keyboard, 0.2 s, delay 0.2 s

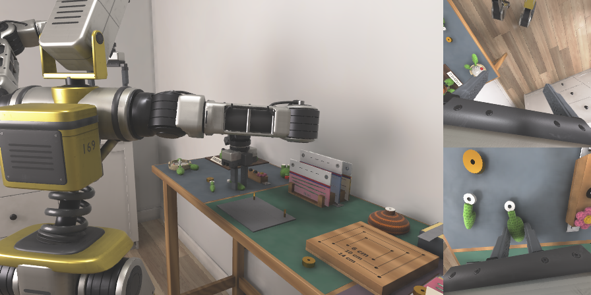R 57 368 1005, 0 100 0, 78 0 62, 28. L -386 66 1132, 0 100 0, -99 0 17, 110. Base. Camera 383, 0 23 97, 100 0 0

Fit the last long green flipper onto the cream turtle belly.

R> a23 r14 w20 e12 x8
